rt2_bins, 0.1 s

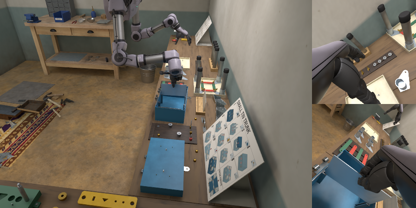R 384 -295 954, 4 11 -99, 0 99 11, 0, tips 16 41 124, 21 52 126, 5 52 125, -12 43 56, -28 40 51. L 424 292 1048, 0 0 -100, -100 0 0, 96, tips 15 12 123, 26 -105 124, 5 -106 125, -16 -106 122, -40 -102 103. Base. Camera 427 -1549 1623, -11 83 -55, 99 13 0

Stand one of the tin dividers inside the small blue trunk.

0 128 128 128 128 128 129 255 128 128 128 128 128 128 128 128 128 128 128 128 128 128 128 128 128 128 128 128 128 0 128 128 128 128 128 128 128 128 128 128 128 128 128 128 128 128 128 128
